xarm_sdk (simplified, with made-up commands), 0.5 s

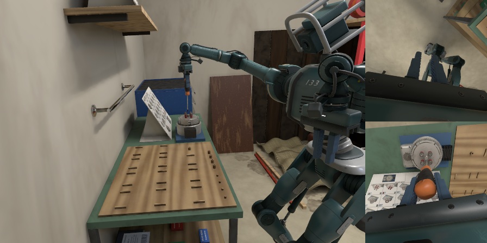R 472 -550 315, -1 0 -100, -6 100 0, 33. L 298 361 266, -1 0 -100, 30 -95 -1, 21. Base. Camera 703 823 536, -13 -94 -30, -99 16 -5
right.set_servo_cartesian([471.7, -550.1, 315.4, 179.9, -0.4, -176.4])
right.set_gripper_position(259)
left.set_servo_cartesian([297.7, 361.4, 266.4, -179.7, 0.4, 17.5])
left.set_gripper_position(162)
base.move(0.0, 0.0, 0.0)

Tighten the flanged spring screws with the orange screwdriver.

right.set_servo_cartesian([475.4, -549.0, 315.6, 179.6, -0.8, -184.8])
right.set_gripper_position(207)
left.set_servo_cartesian([297.6, 361.5, 266.4, -179.7, 0.4, 17.5])
base.move(0.1, -0.1, 0.0)
